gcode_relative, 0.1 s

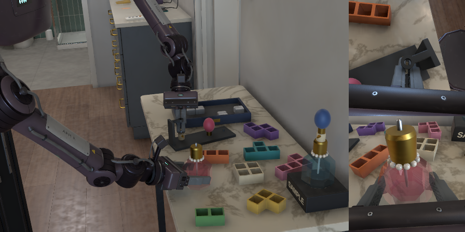R 550 -3 34, 70 63 -34, 67 -75 0, 76. L 455 231 54, 9 -59 -80, -99 -15 0, 4. Base. Camera 756 -1038 657, -23 89 -39, 97 22 -5

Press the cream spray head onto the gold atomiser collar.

T1 G91 G1 X0.0 Y0.0 Z0.0 A0.0 B0.0 C0.0 S65.0
T2 G91 G1 X-0.6 Y8.3 Z22.3 A0.0 B0.0 C0.0 S0.0
